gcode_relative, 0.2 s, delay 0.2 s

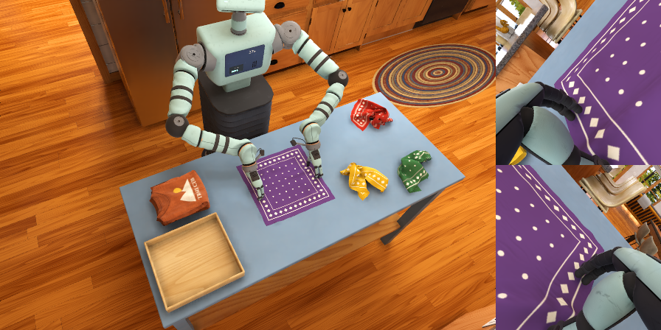R 562 -148 853, 4 0 -100, 100 -3 4, 64, tips 12 1 105, 18 77 105, 3 77 105. L 571 129 853, 4 0 -100, -100 1 -4, 61, tips 13 -2 105, 18 -76 105, 3 -76 105. Base. Camera 1184 -519 2098, -50 26 -82, 42 91 3

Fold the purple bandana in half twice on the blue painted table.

T1 G91 G1 X-0.2 Y-0.1 Z-0.5 A0.0 B0.2 C0.0 S67.4
T2 G91 G1 X0.8 Y-0.3 Z-1.2 A0.0 B0.2 C0.0 S60.2
